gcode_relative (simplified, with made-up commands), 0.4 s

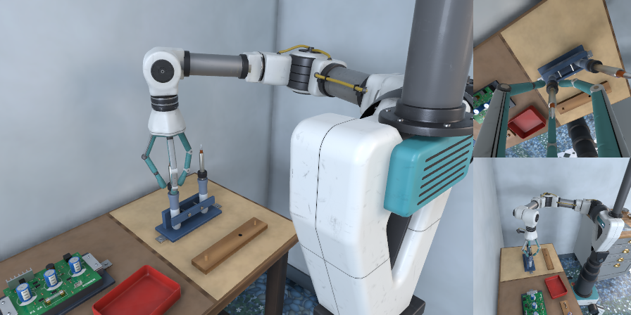R 529 40 143, 0 0 -100, -74 -67 0, 33, tips 0 -23 199, 20 11 199, -20 11 200. Base. Camera -129 336 564, 72 -54 -44, -60 -80 1

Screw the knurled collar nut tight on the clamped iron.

G91 G1 X0.0 Y-0.7 Z-0.1 A-0.4 B-0.3 C47.6 S33.5
